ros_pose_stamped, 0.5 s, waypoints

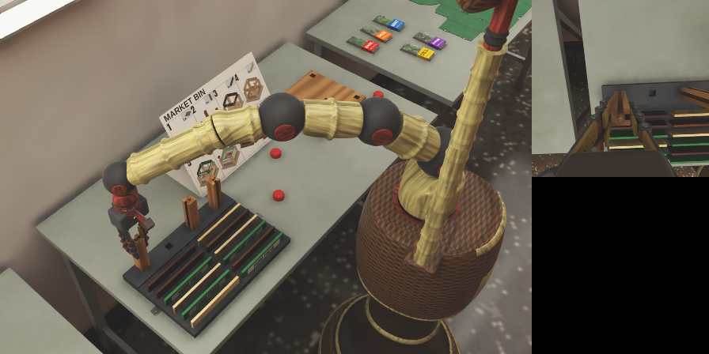R 668 491 956, 1 0 -100, -17 -99 0, 29. Base. Camera -118 1140 2306, 34 -57 -75, -86 -50 0
pose: {position: {x: 0.6680, y: 0.4906, z: 0.9557}, orientation: {x: -0.996, y: 0.085, z: -0.003, w: 0.000}}
gripper: {position: 0.0290}
base: {forward: 0.0000, left: 0.0000, turn_left: 0.000}

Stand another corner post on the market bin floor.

pose: {position: {x: 0.6671, y: 0.4874, z: 1.0640}, orientation: {x: -0.996, y: 0.085, z: -0.002, w: -0.001}}
gripper: {position: 0.0182}
